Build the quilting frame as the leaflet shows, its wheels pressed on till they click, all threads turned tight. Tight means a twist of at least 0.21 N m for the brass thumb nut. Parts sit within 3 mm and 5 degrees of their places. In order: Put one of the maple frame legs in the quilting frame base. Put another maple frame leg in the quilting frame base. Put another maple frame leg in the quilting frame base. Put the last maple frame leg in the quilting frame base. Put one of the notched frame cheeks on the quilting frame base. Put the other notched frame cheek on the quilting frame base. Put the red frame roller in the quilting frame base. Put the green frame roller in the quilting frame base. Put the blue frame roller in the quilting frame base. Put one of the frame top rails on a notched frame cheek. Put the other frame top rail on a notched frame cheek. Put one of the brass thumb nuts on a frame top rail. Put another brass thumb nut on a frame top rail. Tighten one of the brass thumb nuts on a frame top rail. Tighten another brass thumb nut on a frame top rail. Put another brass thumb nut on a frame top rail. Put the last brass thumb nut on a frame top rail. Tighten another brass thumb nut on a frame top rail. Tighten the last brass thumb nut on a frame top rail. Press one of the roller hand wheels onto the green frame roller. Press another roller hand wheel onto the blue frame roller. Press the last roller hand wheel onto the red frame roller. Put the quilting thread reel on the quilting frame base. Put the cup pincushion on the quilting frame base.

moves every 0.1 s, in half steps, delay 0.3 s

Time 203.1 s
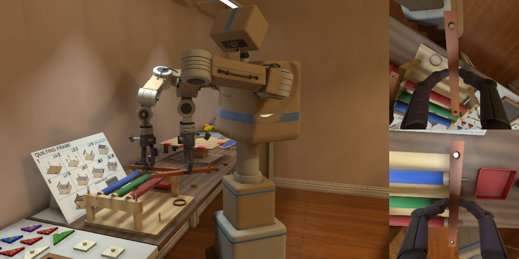C510 R447604585502600498537501593013t500485645i500515645e462509632 L491593535500600500523500403013t500514645i500485646e503499489

hold
hold
R504498503
R502498504
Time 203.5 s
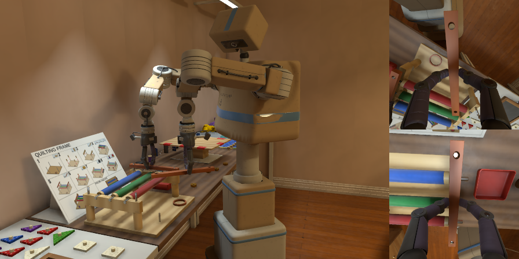C510 R447603585499600499537502593013t500485645i500514645e462507633 L491593535500600500523500403013t500514645i500485646e503499489

R501498506
R501500506
hold
R502500504
R504500505
R506500504
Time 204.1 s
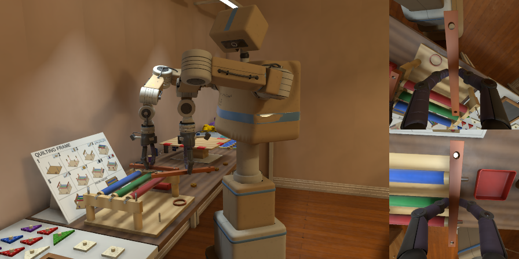C510 R447603585499600498537502593013t500485645i500514645e462508633 L492593535500600500522500403013t500514645i500485646e503499489

R505500502502500499500
R504502503504500498500
R504500503
hold
hold
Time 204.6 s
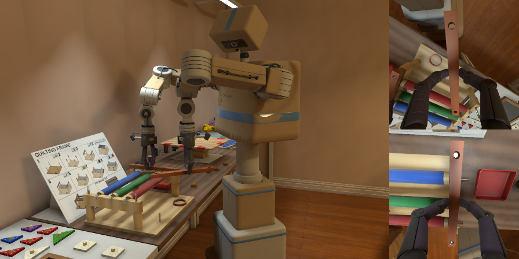C510 R447603585499600499538502593013t500485645i500514645e462508632 L491593535500600500523500403013t500514645i500485646e503499489

R503502505503500501500
R503504505504500500500
R502508504
R502510504
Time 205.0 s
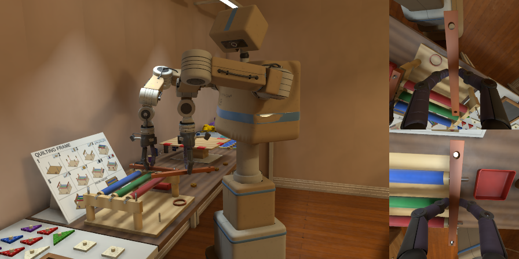C510 R447604585500600500538500593013t500485645i500515645e462508631 L491593535500600500522500403013t500514645i500485646e503499489

hold
hold
hold
R504500503t500515493i500477489
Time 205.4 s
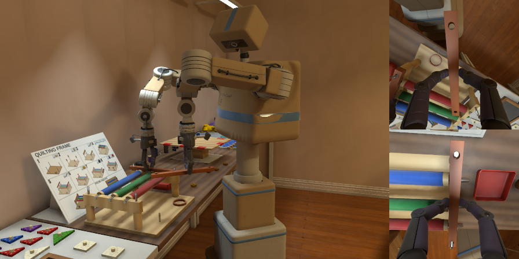C510 R447606585500600502537499593013t500485645i500515645e463509629 L491593535500600500522500403013t500514645i500485646e503499489

Rt500499500i500499500
Rt500498500i500502500
Rt500497500i500504500
Rt500498500 Lt500474486i500543470
hold
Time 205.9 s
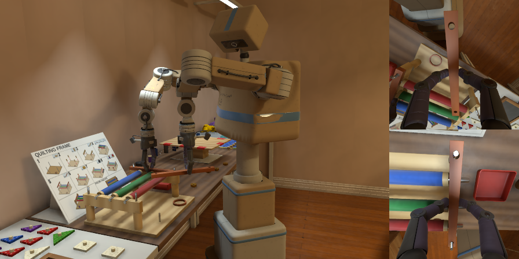C510 R447606585500600502538498593016t500483645i500515646e463510629 L491593535500600500523500403013t500514645i500485646e503499489

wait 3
Rt500499500i500502500
Rt500498500
Ri500502501
hold
R504484505t500493501i500508501 L503498492
R506462508i500507500 L505498478
R511454519500514500500 L504496454
